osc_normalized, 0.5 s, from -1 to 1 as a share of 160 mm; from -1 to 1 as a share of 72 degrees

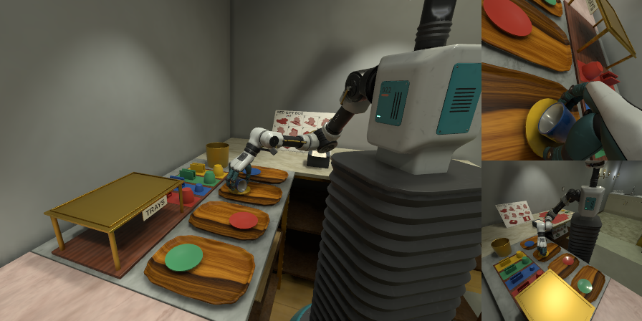R 418 -357 39, 6 -11 -99, 87 50 0, 68, tips 15 5 124, 24 88 125, 6 88 125, -10 40 66, -22 39 59. Base. Camera 578 501 445, -18 -93 -32, -98 18 2

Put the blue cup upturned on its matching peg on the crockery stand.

[0.005, -0.009, -0.002, 0.420, 0.248, 0.005, -0.42, 0.000, 0.000, 0.000, 0.000, 0.000, 0.000, 0.000, 0.000, 0.000, 0.000, 0.000, 0.000, 0.000, 0.000, 0.000, 0.000, 0.000, 0.000]
